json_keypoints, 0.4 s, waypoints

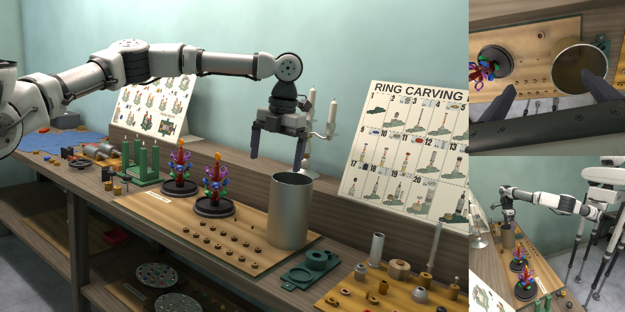R 776 -271 205, 0 5 -100, -1 -100 -5, 110. Camera -34 -705 461, 80 54 -27, 58 -81 7
{"arm": {"points": [776.5, -276.7, 324.8, 777.2, -206.2, 208.0, 775.7, -336.0, 201.9]}}

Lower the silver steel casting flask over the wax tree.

{"arm": {"points": [770.3, -326.3, 317.6, 770.2, -260.5, 198.1, 770.9, -390.5, 197.2]}}
